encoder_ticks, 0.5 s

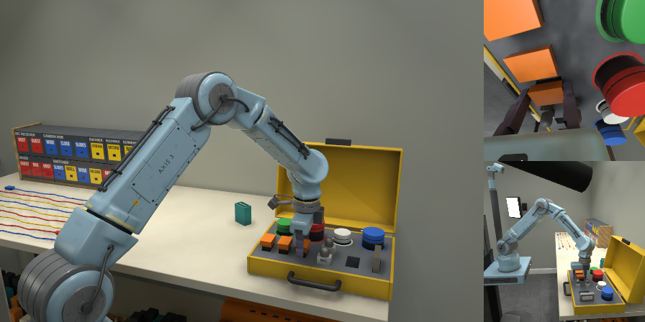R joints 21 43 -11 90 -5 56 39, 563 -264 71, 0 0 -100, 100 1 0, 52. Torso joints 490. Base. Camera -336 -465 544, 89 37 -27, 38 -93 -2
2287,2539,1927,3070,1994,2686,2490,52,490,0,0,2048

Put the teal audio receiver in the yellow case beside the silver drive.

2265,2519,1916,3049,1977,2736,2504,49,490,0,0,2048
